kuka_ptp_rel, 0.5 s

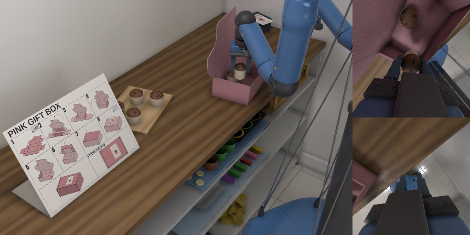R joints -1 6 108 0 -105 3, 496 -207 144, 16 0 -99, -4 -100 0, 30. L joints -6 -3 118 3 -110 -26, 418 170 136, 9 -6 -99, -55 -84 0, 49. Torso joints 798. Base. Camera -952 1143 1105, 72 -36 -59, -44 -90 0

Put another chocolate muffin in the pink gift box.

R: PTP_REL {A1 -0.08, A2 -0.08, A3 0.16, A4 -0.04, A5 -0.05, A6 0.06}
L: PTP_REL {A1 -0.34, A2 -2.39, A3 -9.08, A4 -0.15, A5 11.50, A6 -0.26}
L: GRIP(48.3)
